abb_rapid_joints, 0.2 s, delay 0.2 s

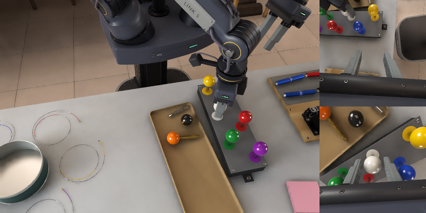R joints -25 47 -3 79 -18 62 160, 522 -35 81, 0 0 -100, -79 61 0, 45. L joints 37 18 50 105 -8 57 -88, 430 136 185, 8 -47 -88, -97 17 -18, 45. Torso joints 428. Camera 870 -350 664, -56 22 -80, 37 93 0
T_ROB_R: MoveAbsJ [-24.8,47.4,-3.3,79.4,-18.5,62.3,159.8], vmax, fine, tool0;
T_ROB_R: g_MoveTo 44.5;
T_ROB_L: MoveAbsJ [36.8,18.0,50.1,105.0,-8.4,57.2,-88.1], vmax, fine, tool0;
T_ROB_L: g_MoveTo 44.6;
Set_torso [428.3];

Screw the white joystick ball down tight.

T_ROB_R: MoveAbsJ [-22.7,47.3,0.2,79.2,-21.2,63.0,144.9], vmax, fine, tool0;
T_ROB_L: MoveAbsJ [36.8,18.1,50.1,105.0,-8.4,57.2,-88.1], vmax, fine, tool0;
